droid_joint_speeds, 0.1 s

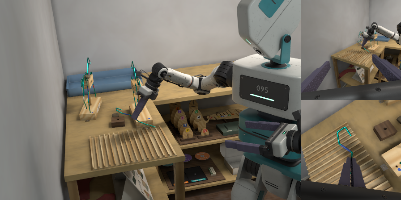R joints -41 50 66 127 -123 93 63, 307 -591 940, 43 -31 -85, -87 -41 -29, 3. L joints 14 21 6 135 -83 82 -24, 349 54 1089, 16 -98 -15, -98 -17 8, 128. Torso joints 336. Base. Camera 1200 683 1639, -57 -73 -37, -77 64 -7

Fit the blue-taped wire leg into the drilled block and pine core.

[-0.03, -0.68, 0.17, 0.44, -0.38, -0.54, -0.33, 1.00, 0.00, 0.00, 0.00, 0.00, 0.00, 0.00, 0.00, 0.00, 0.000, 0.000, 0.000, 0.00]
